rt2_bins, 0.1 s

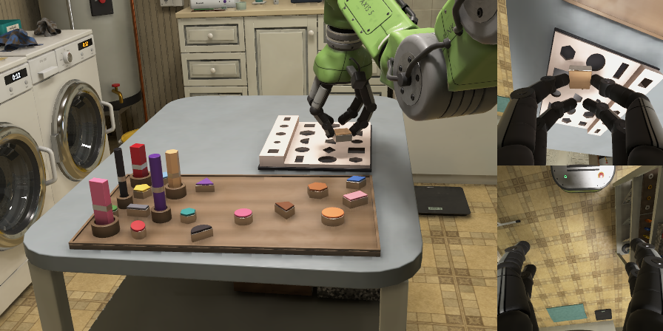R 388 -28 127, 0 0 -100, 0 100 0, 126, tips 18 -74 147, 18 74 147, -18 74 147, -18 -74 147. L 477 444 71, 19 10 -98, -46 89 0, 25, tips 18 20 147, 18 -21 147, -18 -12 145, -18 12 145. Base. Camera -523 235 401, 87 33 -37, 34 -94 -5

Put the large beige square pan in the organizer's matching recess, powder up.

0 128 128 128 128 128 128 0 128 128 128 128 128 128 128 128 128 128 128 128 136 123 125 128 128 112 235 128 128 128 128 128 128 128 128 128 128 128 128 128 128 128
